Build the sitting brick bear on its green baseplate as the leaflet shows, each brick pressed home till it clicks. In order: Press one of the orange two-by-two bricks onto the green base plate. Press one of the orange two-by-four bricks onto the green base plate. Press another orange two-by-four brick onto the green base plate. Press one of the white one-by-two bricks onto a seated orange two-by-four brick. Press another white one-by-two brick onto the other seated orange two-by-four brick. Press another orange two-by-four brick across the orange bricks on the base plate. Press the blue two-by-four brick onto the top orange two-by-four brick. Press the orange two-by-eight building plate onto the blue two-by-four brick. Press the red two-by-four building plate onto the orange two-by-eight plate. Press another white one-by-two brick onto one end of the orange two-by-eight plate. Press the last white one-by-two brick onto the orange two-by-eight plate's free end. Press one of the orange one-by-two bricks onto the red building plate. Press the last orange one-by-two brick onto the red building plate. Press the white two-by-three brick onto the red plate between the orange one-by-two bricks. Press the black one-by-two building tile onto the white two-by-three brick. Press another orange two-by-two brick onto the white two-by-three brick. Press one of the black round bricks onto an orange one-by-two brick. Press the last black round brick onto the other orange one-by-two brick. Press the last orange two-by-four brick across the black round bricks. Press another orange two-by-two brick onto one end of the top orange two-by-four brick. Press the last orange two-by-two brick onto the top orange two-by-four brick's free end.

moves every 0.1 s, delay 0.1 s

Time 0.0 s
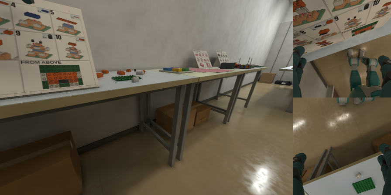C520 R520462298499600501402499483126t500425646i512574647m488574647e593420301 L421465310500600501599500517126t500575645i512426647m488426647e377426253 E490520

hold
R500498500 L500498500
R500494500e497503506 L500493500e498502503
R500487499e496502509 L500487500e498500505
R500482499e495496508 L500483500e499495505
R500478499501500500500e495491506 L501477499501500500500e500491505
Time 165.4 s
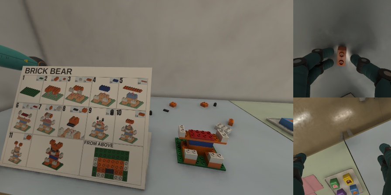C523 R627507244500600500413500549126t500425646i512574647m488574647e624445169 L379564360497600498574503567029t500523646i512478647m488477646e385480291 E522522

Lt500495500m500505500
Lt500495500i500506500m500505500
Lt500495500i500506500m500505500
Lt500495500i500506500m500505500
Lt500499500i500503500m500505500
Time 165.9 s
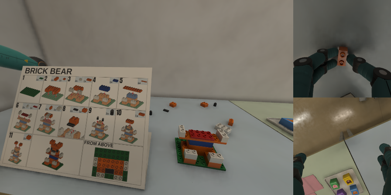C523 R627507244500600500413500549126t500425646i512574647m488574647e624445169 L379564360497600498574503567013t500516646i512486647m488485647e385480291 E522522

Lt500493497i500506497m500504498
Lt500480490i500515493m500514494
Lt500469482i500524488m500522489
Lt500468480i500526487m500524488
Li500526486m500525488
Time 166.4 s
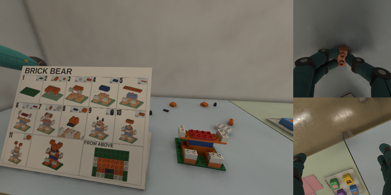C523 R627507244500600500413500549126t500425646i512574647m488574647e624445169 L379564360497600498574503567009t500513645i512488647m488486646e385480291 E522522

hold
Lt500470482
hold
L500499500
L500489500
L500478500
L500471500
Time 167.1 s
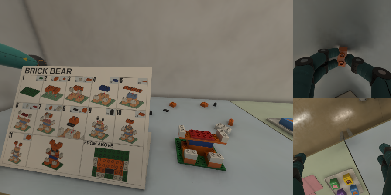C523 R627507244500600500413500549126t500425646i512574647m488574647e624445169 L379559360497600498574504567009t500513644i512488646m488486646e384477290 E522522

L500472500
L500482500
hold
hold
hold
hold
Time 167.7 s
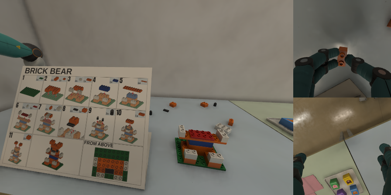C523 R627507244500600500413500549126t500425646i512574647m488574647e624445169 L379551360497600498574504567009t500513644i512488646m488486646e382473289 E522522

L500500500e502495502
Le503490503
Le503489503
Le504490503
Le504490503
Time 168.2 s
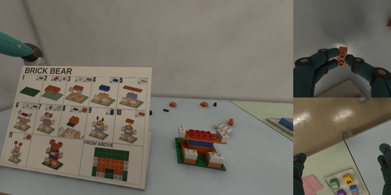C523 R627507244500600500413500549126t500425646i512574647m488574647e624445169 L379552360497600498574504567009t500513644i512488646m488486646e383470290 E522522

L499499500e504491503
Le505492504
Le505491504
Le506491504
Le506492504
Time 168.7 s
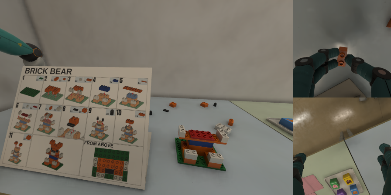C523 R627508244500600500413500549126t500425646i512574647m488574647e624445169 L379552360497600498574504567009t500513644i512488646m488486646e386464293 E522522

Le506491504
Le506493504
L500500500
hold
hold
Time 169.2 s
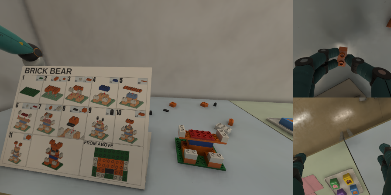C523 R627507244500600500413500549126t500425646i512574647m488574647e624445169 L379551360497600498574503567009t500513644i512488646m488486646e388461294 E522522

Lt500471483i500527486m500525487
hold
L500497500
L500484500500497500500
L500468500500494500500
L501455500500492500500
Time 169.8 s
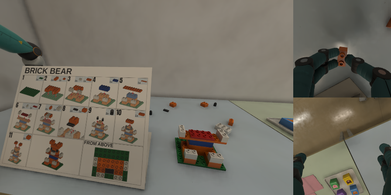C523 R627507244500600500413500549126t500425646i512574647m488574647e624445169 L379547360498600498572503569009t500513644i512488646m488486646e387457292 E522522

L505449500500489500500
L515451499500487500500
L528458498499487500500e502477495
L541472498499486500500
L551485498499484500500
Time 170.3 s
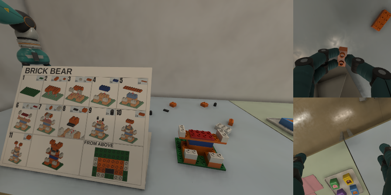C523 R627507244500600500413500549126t500425646i512574647m488574647e624445169 L388522359498600497556503583009t500513644i512488646m488486646e386445288 E522522

L554495497499483501500
L555498498499483500500
L556500498500482500500
L556500497500481500500
L555500497499480500500e523493513
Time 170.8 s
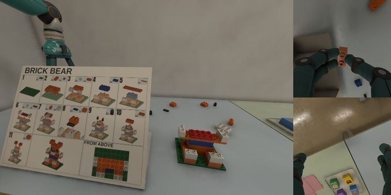C523 R627507244500600500413500549126t500425646i512574647m488574647e624445169 L415520358498600496530504595009t500513644i512488646m488486646e392442292 E522522

L555500497499480500500e527492514
L555500497499480500500
L555500497499479500500
L554500497500479499500
L555500498500479499500
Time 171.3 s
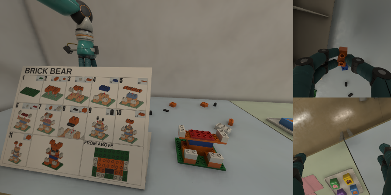C523 R627507244500600500413500549126t500425646i512574647m488574647e624445169 L445520356499600494492506599009t500513644i512488646m488486646e406440300 E522522

L555499498499479500500
L555500497499479500500e539497510
L555500497500478499500
L555500496500478499500
L554500493500479500500
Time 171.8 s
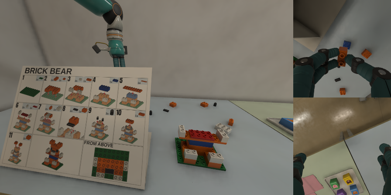C523 R627507244500600500413500549126t500425646i512574647m488574647e624445169 L478520354503600493450507586009t500513644i512488646m488486646e430439306 E522522

L553499489500480500500
L552499483500480499500
L550500478499481499500
L546500472499481499500
L543500467500481499500e527487492
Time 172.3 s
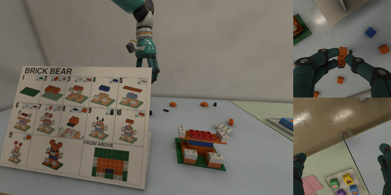C523 R627507244500600500413500549126t500425646i512574647m488574647e624445169 L504519347505600493424508565009t500513644i512488646m488486646e445438306 E522522

L539500462500482500500
L535500458499483500500
L532501456499484499500
L530504455500485499500
L528514458500486499500
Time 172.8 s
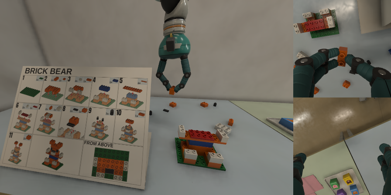C523 R627508244500600500413500549126t500425646i512574647m488574647e624445169 L526520323508600495406509534009t500513644i512488646m488486646e461429299 E522522

L524526464499487499500
L516536476499489499500t500471484i500528485m500526486
L508540487500491500500
L503536495500494500500
L501527498500496499500
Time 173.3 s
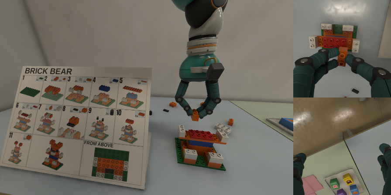C523 R627508244500600500413500549126t500425646i512574647m488574647e624445169 L535537309509600497401509514009t500513645i512488646m488487646e473434297 E522522

L500515500
hold
hold
hold
L501502499501501502500
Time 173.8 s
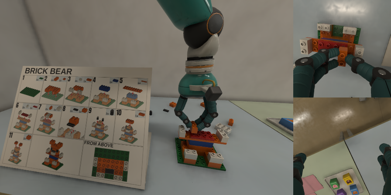C523 R627507244500600500413500549126t500425646i512574647m488574647e624445169 L536542309510599497401510511009t500513645i512488646m488487646e474436297 E522522

L501504498501501503500
L501505498
L500505500500500501500
L500504500
hold
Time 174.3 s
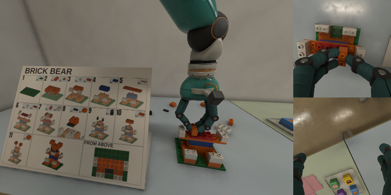C523 R627507244500600500413500549126t500425646i512574647m488574647e624445169 L536544309507600498401507512009t500513645i512488646m488487646e477438296 E522522

hold
L500500500
L499499500
L499498500501500501500
L500499499
L500501499
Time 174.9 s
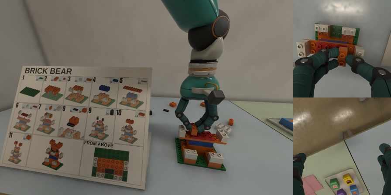C523 R627507244500600500413500549126t500425646i512574647m488574647e624445169 L536544309506600498401506512009t500513645i512488646m488487646e477437296 E522522

L500503500
L500502500
hold
hold
L500499500
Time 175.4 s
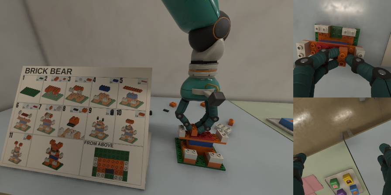C523 R627508244500600500413500549126t500425646i512574647m488574647e624445169 L536544308506600499401506512009t500513645i512488646m488487646e477437296 E522522

L500498500
hold
hold
L500501500
L500502500
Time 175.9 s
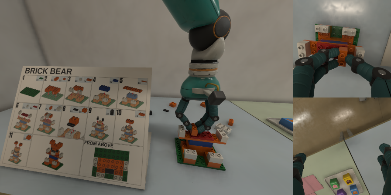C523 R627507244500600500413500549126t500425646i512574647m488574647e624445169 L536544308506600498401506512009t500513645i512488646m488487646e477437296 E522522

L500502500
hold
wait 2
L500503500
L500505500
L500506500
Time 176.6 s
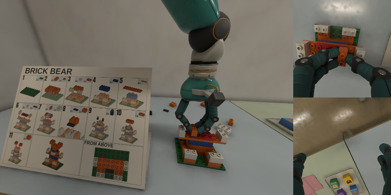C523 R627507244500600500413500549126t500425646i512574647m488574647e624445169 L536545308506600499401506512009t500513645i512488646m488487646e478437296 E522522

L500506500
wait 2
L500503500
L500501500t500477489i500521490m500519491
L500500500t500492497i500508497m500507498
Lt500501500i500499500m500499500
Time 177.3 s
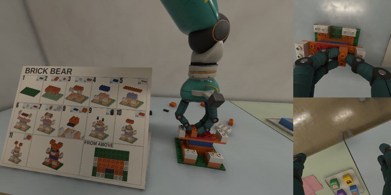C523 R627508244500600500413500549126t500425646i512574647m488574647e624445169 L536545308506600498401506512010t500514645i512488646m488487646e478438296 E522522

Lt500502500i500498500m500498500
Lt500502500i500498500m500498500
hold
R501502501t500503500i500498500m500498500 L500498500
R507509508500504500500t500506502i500496501m500496501 L499485499499502500500
R515518515500508500500t500503500i500497500m500497500 L496471496499506500500m500499500
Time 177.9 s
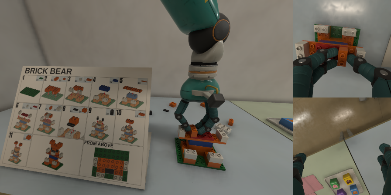C523 R627508244500600500413500549126t500426646i512573647m488573647e624445169 L536545308506600498401506512015t500517645i512485647m488484646e478438296 E522522

R521526522500513501500t500505501i500496501m500496501 L487466490500516501500t500496499i500504499m500502500
R525531525500518501500t500515503i500489503m500489503 L478469483501526501500t500498501i500503500
R526533527501521500500t500502499i500497499m500497499 L475473481501532501500t500497500m500504500
R526532527501523499500t500499498 L477476482500533501500t500497499i500503499
R526533527501523500500t500497497i500501498m500501498 L479479483500533501500t500486494i500511496m500510497
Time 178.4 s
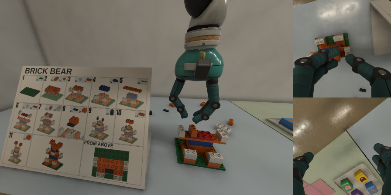C523 R640523257498600501433498574110t500437647i512564648m488564648e629457185 L526528301504600498415505552010t500514645i512488647m488487646e464423295 E522522

R526532527501522500500t500501499i500497499m500497499 L481481484500533501500t500496500i500504500m500504500
R524529525501519499500t500504500i500496500m500496500 L481481485500533501500t500500502i500502501m500503501
R521526522501515499500t500505500i500496500m500496500 L480482487501533501500t500502503i500501502m500501502
R517520518501510499500i500495500m500495500 L476487493501533501500t500498502i500503501m500503501
R513515513501506499500t500506500i500492500m500492500 L472492499501533501500t500496500m500504500
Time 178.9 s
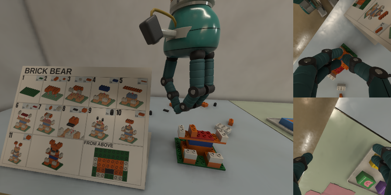C523 R652539270498600502462497593105t500439646i512561647m488561647e629469201 L515517293501600498462502592000t500509645i512494646m488492647e450418295 E522522

R507508508501503499500t500509500i500488500m500488500 L469497504500532500500t500491496i500507497m500508497
Rt500508500i500488500m500488500 L467499508500532500500t500480489i500516492m500516492
R500500500t500507500i500488500m500488500 L465500510501532500500t500478486i500519490m500518490
Rt500506500i500488500m500488500 L464501510501530500500t500486492i500512494m500512494
Rt500506500i500488500m500488500 L469501509500523500500t500493496i500507497m500506497
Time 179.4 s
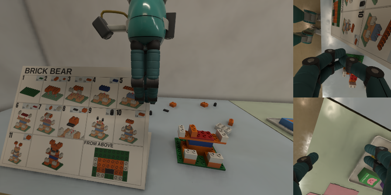C523 R655542273499600503466497594078t500450646i512544647m488544647e629470203 L497516297501600500521500598000t500502643i512499645m488498645e430421298 E522522

Rt500507500i500488500m500488500 L475501507500516500500t500500499i500501500m500501500
Rt500508500i500488500m500488500 L486500504500509501500t500502501i500499501m500499501
Rt500509500i500488500m500488500 Lt500501500i500499500
Rt500511500i500495500m500495500
Rt500512500i500495500m500495500
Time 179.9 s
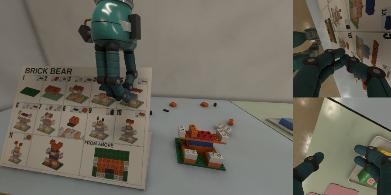C523 R655542273499600503466497594048t500461646i512526647m488526647e629470203 L488516299500600500541500591000t500505644i512497646m488497646e422423297 E522522

Rt500512500i500497500m500497500
Rt500505499i500495499m500495499 Lt500499500 B500500504
Rt500515495i500487496m500487496 B500500515
Rt500504499i500498499m500498499 Li500501500 B501500530
Rt500511497i500494498m500494498 B501500544
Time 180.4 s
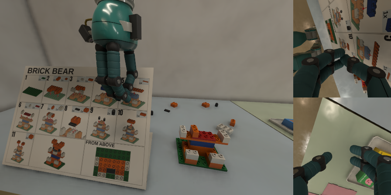C523 R655542273499600503466496594027t500476644i512519645m488519645e628470203 L489516299500600500541500591000t500505644i512497646m488497646e422423297 E521522

Rt500497502i500506502m500506502 B501500555
Rt500496502 B500500564
B500500570
B501500572
B501500571
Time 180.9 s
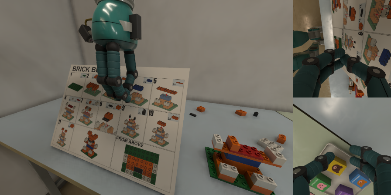C523 R655542273499600503466497594028t500477645i512522646m488522646e628470207 L489516299500600500541500591000t500505644i512497646m488497646e420423296 E522522

B501500567
B501500560
B500500549
L500500500 B500500537
B500500523
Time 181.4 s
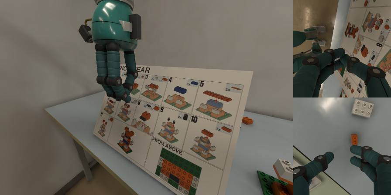C523 R655542273499600503466497594028t500477645i512522646m488522646e628470203 L489516299500600500541500591000t500505644i512497646m488497646e422423297 E522522

hold
hold
hold
hold
hold
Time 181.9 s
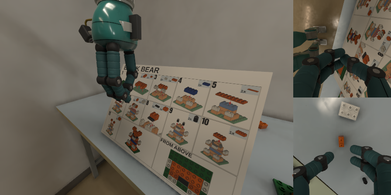C523 R655542273499600503466497594029t500477645i512522646m488522646e628470203 L489516300500600500541500591000t500505644i512497646m488497646e422423297 E522522

E497500
E481500
E453501
E420501
E390501
E369501
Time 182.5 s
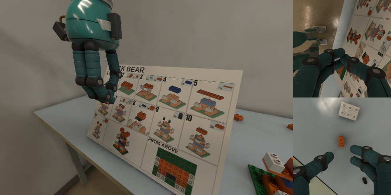C523 R645542297499600503451497587029t500477645i512522646m488522646e631470224 L477516297500600500525500597000t500505644i512497646m488497646e412423284 E512523

E360501
E365501
E384501
Lt500498499i500502499 E414500
Lt500498499 E450500
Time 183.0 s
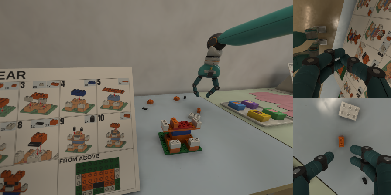C523 R565542375497600501406497534029t500477645i512522646m488522646e602470309 L438516265500600500457500590000t500505644i512497646m488497646e397423213 E472523

Lt500498500
hold
Lt500499500i500501500
hold
Li500501500
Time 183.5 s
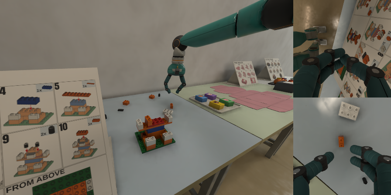C523 R539542384497600501402497518029t500477645i512522646m488522646e586470325 L432516253500600500442500581000t500505645i512497647m488496646e401423195 E462523

hold
Li500501499
R501510500
R502524500500501500500
R502530500 Lm500501499
R501526501
R500516500
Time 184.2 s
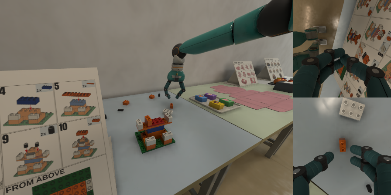C523 R539553384497600501402497518029t500477645i512522646m488522646e585475326 L432516253500600500442500581000t500505645i512497646m488496646e401423195 E462523

R500507499
hold
hold
R499511501
R497521502
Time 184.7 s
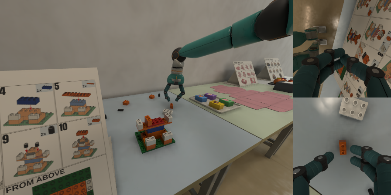C523 R539556384497600501402496519029t500477645i512522646m488522646e584477326 L432516253500600500442500581000t500505645i512497646m488496646e401423195 E462523

R498523501
R500517500
R500509500
hold
hold
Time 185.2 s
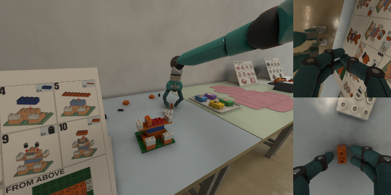C523 R539564384497600501402497519029t500477645i512522646m488522646e582482326 L432516253500600500442500581000t500505645i512497646m488496646e401423195 E462523

Rt500504500i500496500m500496500
Ri500495500m500495500
Rt500505500
Rt500505500i500495500m500495500
Rt500504500i500495500m500495500
Rt500505500i500495500m500495500
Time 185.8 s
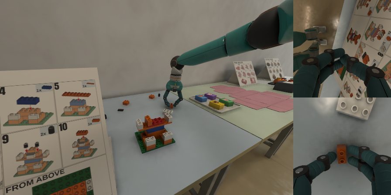C523 R539564384497600501402497519016t500483645i512516647m488516647e582482326 L432516253500600500442500581000t500505645i512497646m488496646e401423195 E462523

Rt500505500i500495500m500495500
Rt500505498i500496498m500496498
Rt500518491i500486494m500486494
Rt500529483i500477489m500477489
Rt500531480i500475487m500475487
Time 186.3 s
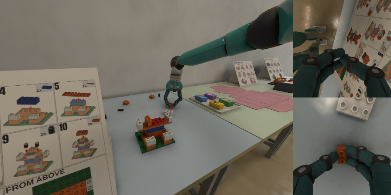C523 R539564384497600501402497519010t500486645i512513646m488513646e582482326 L432516253500600500442500581000t500505645i512497646m488496646e401423195 E462523

Rt500531481i500474487m500474487
Rt500530482
hold
hold
R500485499
R499468497500498501500
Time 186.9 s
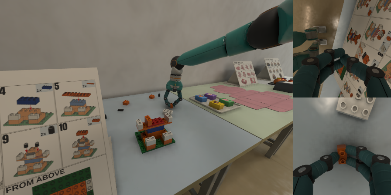C523 R539561384497600501402497519009t500487644i512513646m488513646e582480326 L432516253500600500442501581000t500505645i512497646m488496646e401423195 E462523

R495457489500495501500e515473498
R491458477500493500500
R487467465500491500500
R483479457499488501500
R481486452499487501500
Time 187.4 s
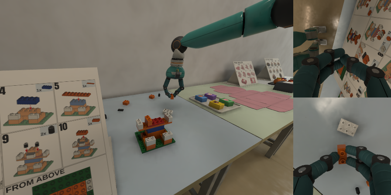C523 R534543372496600501400496506009t500487644i512513646m488513646e590469324 L432516253500600500442500581000t500505645i512497646m488496646e401423195 E462523

R480490450500487501500
R480492450500486502500
R480492450499486502500
R480492450499487501500e499494500
R480493451499488501500e495495502
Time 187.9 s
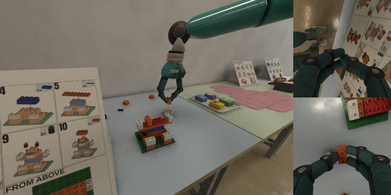C523 R523538345493600501402494480009t500487644i512513646m488513646e596464321 L432516253500600500442500581000t500505645i512497646m488496646e401423195 E462523

R481494454499490501500
R484498460499492501500
R489508473500495500500
R494515485500497500500
R497512493
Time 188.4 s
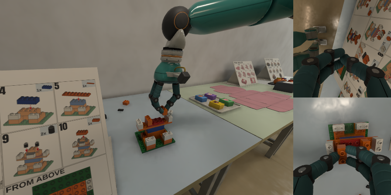C523 R515539324493600500406493465009t500487644i512513646m488513646e592466323 L432515253500600500442500581000t500505645i512497646m488496646e401423195 E462523

hold
hold
hold
R500503502499500500500
R499505504498500501500
R498506504498501501500
